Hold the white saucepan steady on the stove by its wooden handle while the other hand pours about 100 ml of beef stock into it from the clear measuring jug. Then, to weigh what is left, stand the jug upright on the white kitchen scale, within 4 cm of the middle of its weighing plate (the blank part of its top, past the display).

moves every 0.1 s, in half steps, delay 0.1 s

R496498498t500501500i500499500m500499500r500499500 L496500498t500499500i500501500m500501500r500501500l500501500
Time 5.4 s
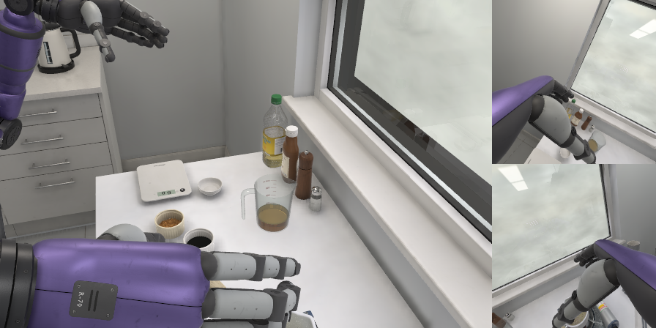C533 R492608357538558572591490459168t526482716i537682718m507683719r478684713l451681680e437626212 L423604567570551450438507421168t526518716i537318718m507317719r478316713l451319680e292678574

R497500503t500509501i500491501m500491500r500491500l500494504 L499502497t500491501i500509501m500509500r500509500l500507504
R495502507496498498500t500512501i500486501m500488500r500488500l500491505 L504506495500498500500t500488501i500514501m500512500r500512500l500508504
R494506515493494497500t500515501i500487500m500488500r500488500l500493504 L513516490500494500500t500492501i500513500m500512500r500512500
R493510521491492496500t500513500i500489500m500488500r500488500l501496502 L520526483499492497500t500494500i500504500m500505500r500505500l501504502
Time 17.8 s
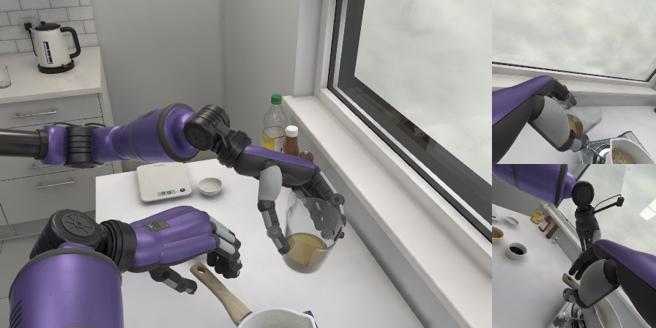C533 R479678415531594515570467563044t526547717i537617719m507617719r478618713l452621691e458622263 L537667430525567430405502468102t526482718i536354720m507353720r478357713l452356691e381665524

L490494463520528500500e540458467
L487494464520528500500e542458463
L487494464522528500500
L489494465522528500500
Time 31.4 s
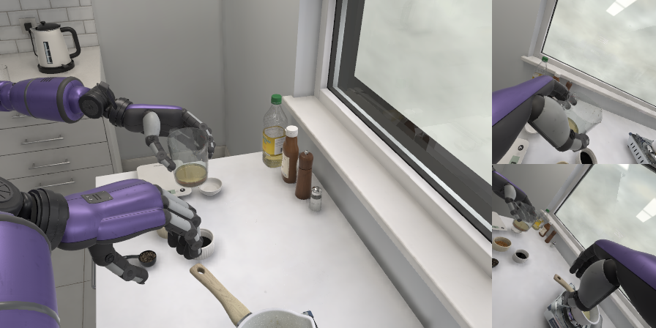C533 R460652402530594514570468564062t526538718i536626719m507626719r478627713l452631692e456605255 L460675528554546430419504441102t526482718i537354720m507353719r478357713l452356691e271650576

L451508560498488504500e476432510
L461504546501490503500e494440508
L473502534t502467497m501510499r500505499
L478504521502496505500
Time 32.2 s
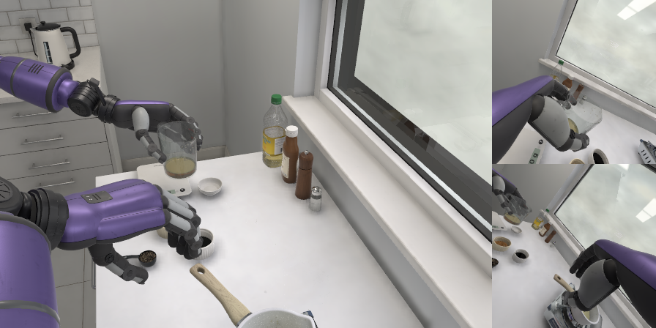C533 R460651402531594514570468564062t526538718i536626719m507626719r478627713l452631692e456605256 L451677541558546433424502435102t526482718i537354720m507353719r478358713l452356691e262617579

L469500506501494503500
L468498508
L470492505e508490501
L471494496500496500500e508490501
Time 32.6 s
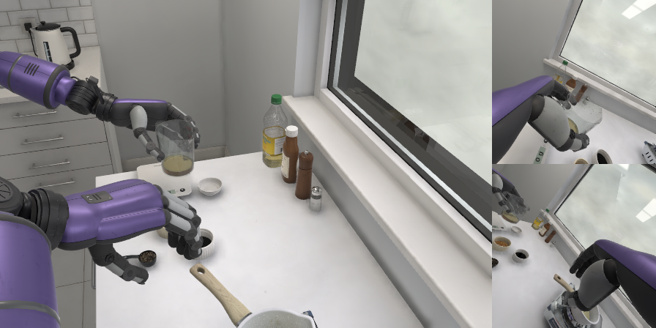C533 R460652402531594514570468564062t526538718i536626719m507626719r478627713l452631692e456605256 L449678545559547434426500433102t526482718i537354720m507353719r478358712l452356691e261611579

L470500494500496500500e502502501
L466498499501494498500e498502499
L465494507
L463494510501496498500
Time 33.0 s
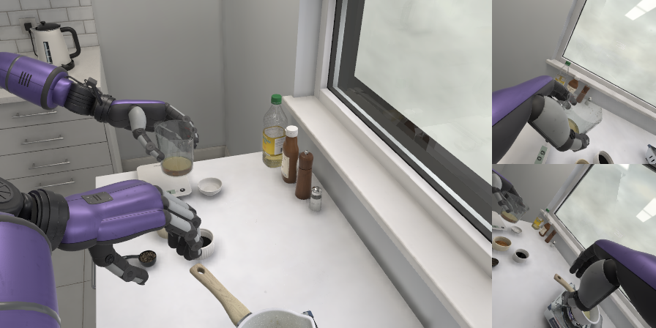C533 R460652402531594514570468564062t526538718i536626719m507626719r478627713l452631692e456605256 L448678546562546437428500430102t526482718i537354720m507353719r478358712l452356691e260610579

L462500512500496500500
L465504511498496499500
L467506510
L470506509501498498500e510508502
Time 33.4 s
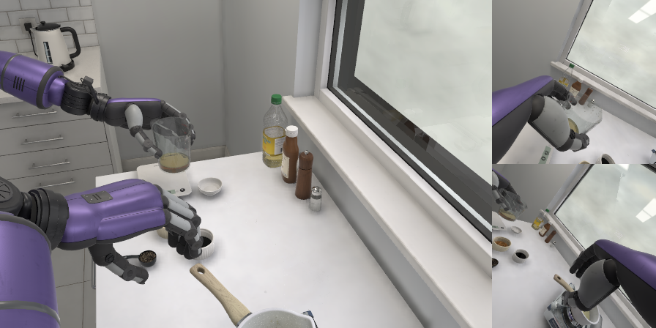C533 R460652402531594514570468564062t526538718i536626719m507626719r478627713l452631692e456605256 L445678549564546438431500428102t526482718i537354720m507353719r478358712l452356691e257609578

L472506510501496498500
L472506510
L473506512498496499500
L476506516
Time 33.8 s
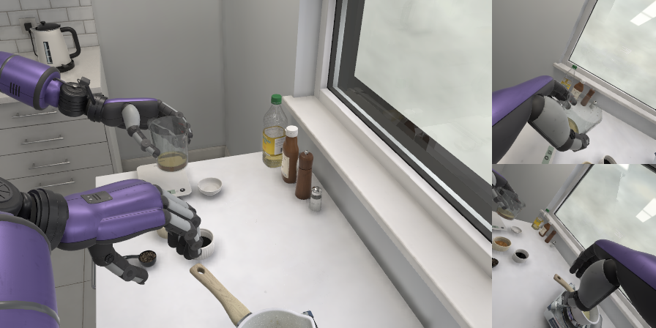C533 R460652402531594514570468564062t526538718i536626719m507626719r478627713l452631692e456605256 L443678552566545440433501426102t526482718i537354720m507353719r478358712l452356691e254608577

L477506514500496500500
L477506514
L477506514501496498500
L479506515
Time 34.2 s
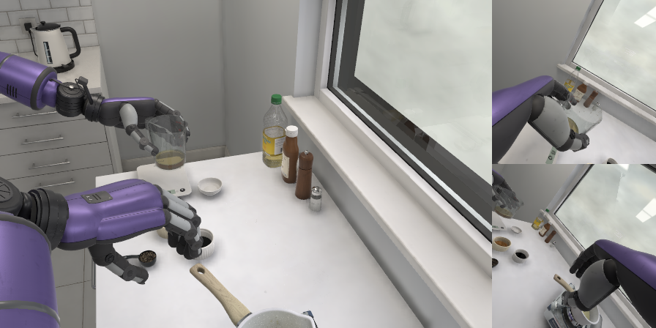C533 R460652402531594514570468564062t526538718i536626719m507626719r478627713l452631692e456605256 L440679555568545442435501424102t526482718i537354720m507353719r478358712l452356691e252607577

L479508515498496499500
L480508517491492501500
L480508516492492499500
L482504516493492497500
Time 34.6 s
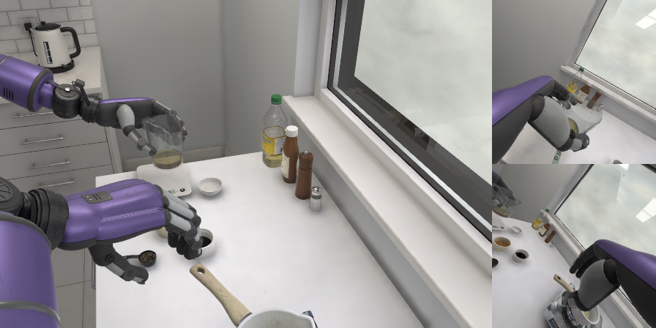C533 R460652402531594514570468564062t526538718i536626719m507626719r478627713l452631692e456605256 L438681559570546445437503422102t526482718i537354720m507353719r478358712l452356691e249608576

L483502519492492499500
L481504518492492499500
L482506516494494499500
L482508516496492498500
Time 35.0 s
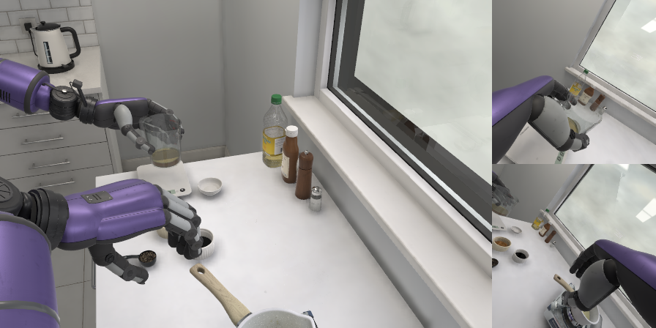C533 R460652402531594514570468564062t526538718i536626719m507626719r478627713l452631692e456605256 L435681562573544447441502420102t526482718i537354720m507353719r478358712l452356691e245611575

L481512520496490500500
L480516517496490498500
L481516518496490498500
L481518520498490499500
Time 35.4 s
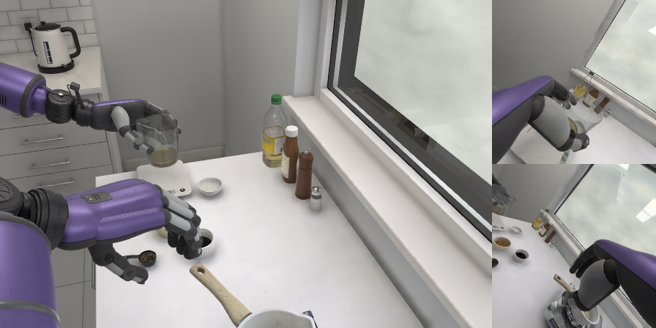C533 R460651402531594514570468564062t526538718i536626719m507626719r478627713l452631692e456605256 L433684566576543451446501416102t526482718i537354720m507353719r478358712l452356691e242613574

L477522523498488499500
L479524519498488499500
L482526516500488500500
L483530515501488503500
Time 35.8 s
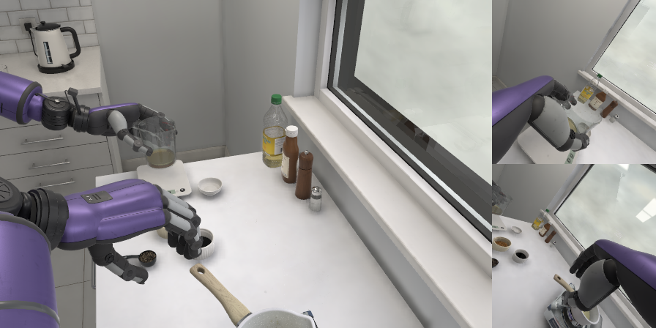C533 R460651402531594514570468564062t526538718i536626719m507626719r478627713l452631692e456605256 L429689571581541458454500411102t526482718i537354720m507353719r478358712l452356691e238619572

L485530509501490503500
L490526504500492500500
L492518503500492500500
L494512504
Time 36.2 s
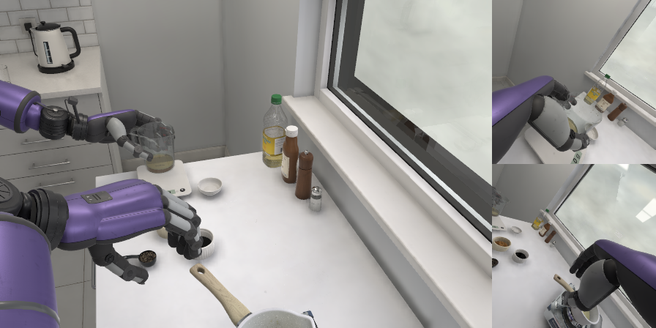C533 R460652402531594514570468564062t526538718i536626719m507626719r478627713l452631692e456605256 L427695573583542464461500408102t526482718i537354720m507353719r478358712l452356691e237624571

hold
hold
hold
hold
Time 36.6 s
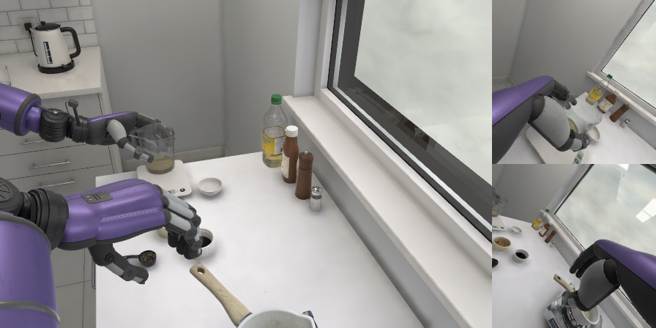C533 R460651402531594514570468564062t526538718i536626719m507626719r478627713l452631692e456605256 L427697574584542465462499408102t526482718i537354720m507353719r478358712l452356691e237626571

L496498498
L496504498
L498514499502498501500
L498528499
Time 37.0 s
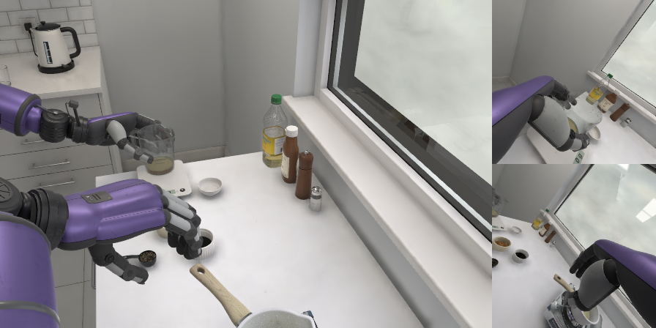C533 R460651402531594514570468564062t526538718i536626719m507626719r478627713l452631692e456605256 L427698574584543465462500408102t526482718i537354720m507353719r478358712l452356691e237627571

L498536499501500503500
L495532502
L493518501500500504500
L493506501
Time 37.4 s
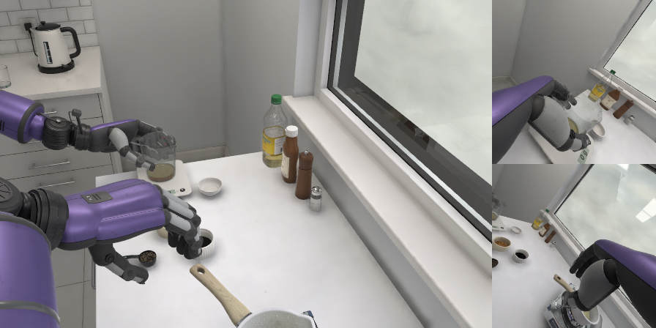C533 R460652402531594514570468564062t526538718i536626719m507626719r478627713l452631692e456605256 L427705574583544466462500407102t526482718i537354720m507353719r478358712l452356691e238632571

hold
hold
hold
hold
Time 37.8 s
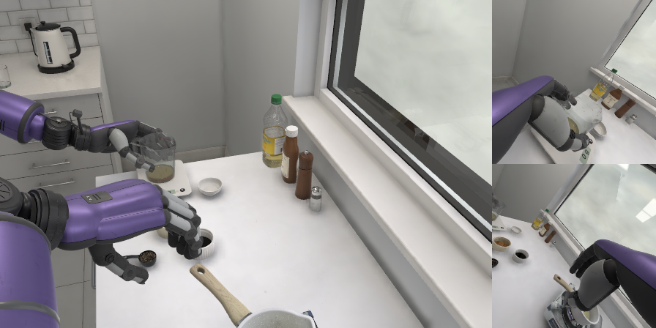C533 R460652402531594514570468564062t526538718i536626719m507626719r478627713l452631692e456605256 L427706574583545466462500407102t526482718i537354720m507353719r478358712l452356691e238632571

hold
Lt501470497i499516499r500504500
Lt500487500i500507500m500504500r500502500
Lt500501500i500499500m500499500r500499500
